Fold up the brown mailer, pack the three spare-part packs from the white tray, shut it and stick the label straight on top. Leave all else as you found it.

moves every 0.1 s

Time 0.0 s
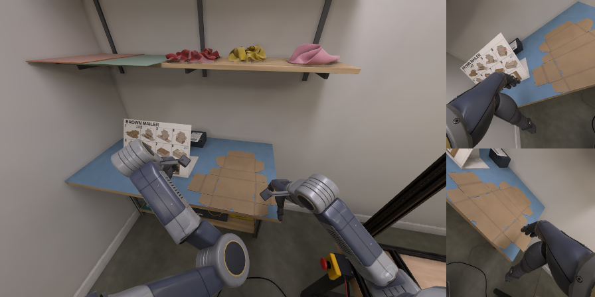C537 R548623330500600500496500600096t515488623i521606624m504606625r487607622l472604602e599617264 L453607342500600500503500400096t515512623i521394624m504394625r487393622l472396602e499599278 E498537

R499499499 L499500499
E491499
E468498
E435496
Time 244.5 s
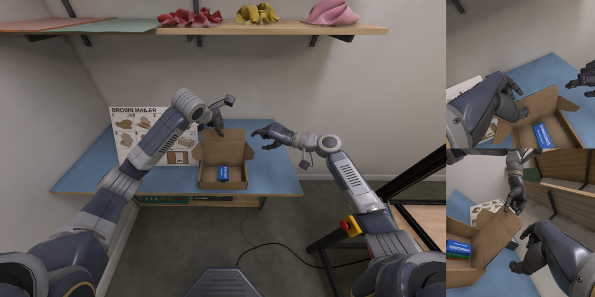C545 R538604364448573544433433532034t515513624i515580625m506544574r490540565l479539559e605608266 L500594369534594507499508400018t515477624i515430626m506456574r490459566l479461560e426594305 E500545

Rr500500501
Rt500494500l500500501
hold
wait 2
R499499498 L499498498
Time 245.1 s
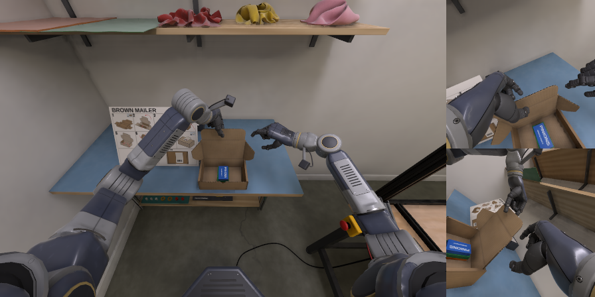C545 R538604364448573544433433532037t515510624i515583625m507543574r490540566l479539560e605608266 L500594369534594507499508400018t515477624i515430626m506456574r490459566l479461560e426594305 E500545

hold
hold
hold
Lt500494500i500507500
hold
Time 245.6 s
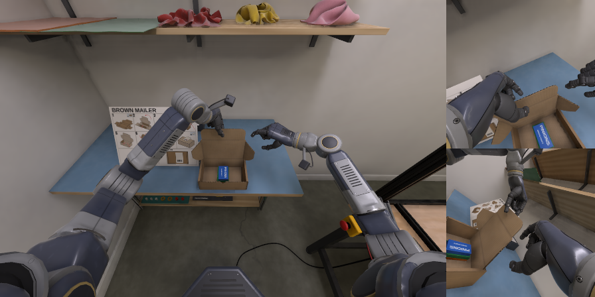C545 R538604364448573544433433532037t515510624i515583625m507543574r490540566l479539560e605608266 L500594369534594507499508400014t515474624i515433626m506456574r490459566l479461560e426593305 E500545

Li500507500
Lt500495500i501507500
Li501507500
Lt500496500i501507500
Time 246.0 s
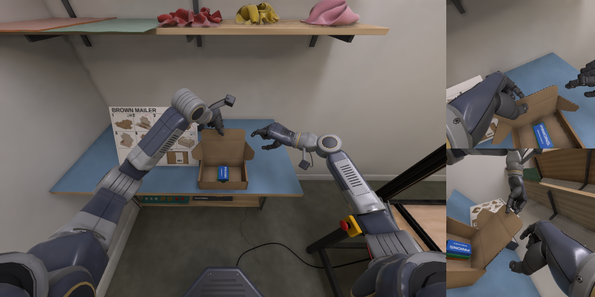C545 R538604364448573544433433532037t515510624i515583625m507543574r490540566l479539560e605608266 L500594369534594507499508400004t515468624i516442626m506456574r490459566l479461560e426593305 E500545

Lt500495500i501507499
Lt500495500i501506499
Lt500495500
Lt500495500
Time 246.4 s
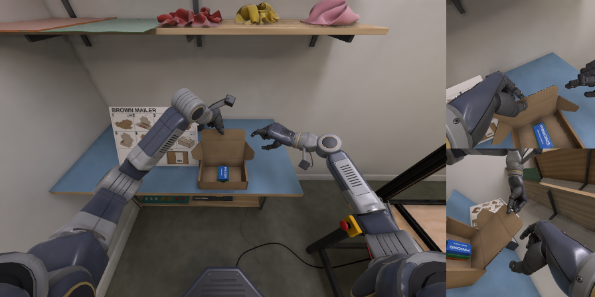C545 R538604364448573544433433532037t515510624i515583625m507543574r490540566l479539560e605608266 L500594369534594507499508400000t515463625i517447626m506456574r490459566l479461560e426593305 E500545

Lt501493498i501507498l500500499
Lt502478490i504523489m500500497r500500497l500500498
L500500499t505465480i508536477l500500497
Lt506461476i509539472m500500497r500500497
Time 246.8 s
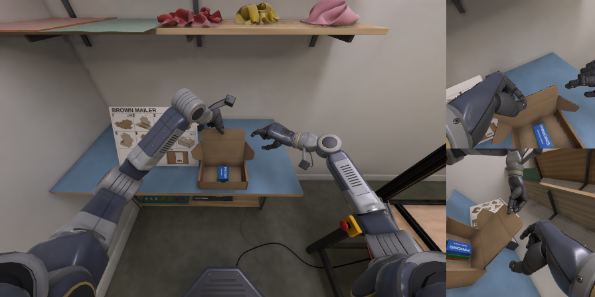C545 R538604364448573544433433532037t515510624i515583625m507543574r490540566l479539560e605608266 L500594369534594507499508400000t515461624i517450625m506456572r490459564l479461558e426593305 E500545

Lt506460476i509539472m500500497r500500497l501500497
Lm500500497e495495501
Lm500500497r500500497l501499498e490489502
Lt506461477m500500497r500500497l500500498e488486502
